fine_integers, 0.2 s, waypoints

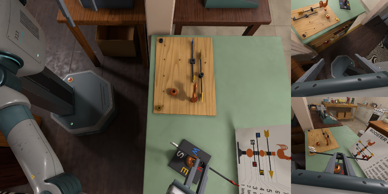R 713 -615 1090, 53 58 -62, 74 -67 0, 25. L 358 58 1129, 7 -43 -90, -64 -71 29, 128. Base. Camera 571 -558 1780, -1 30 -95, 99 -15 -6
71327,-61464,108980,-23274,-10269,-11311,2527,35821,5754,112945,25761,-9086,2982,12800,0,0,0

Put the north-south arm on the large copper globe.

71305,-61423,106309,-23279,-10278,-11311,24,35802,5763,112947,25754,-9083,2992,12800,0,0,2
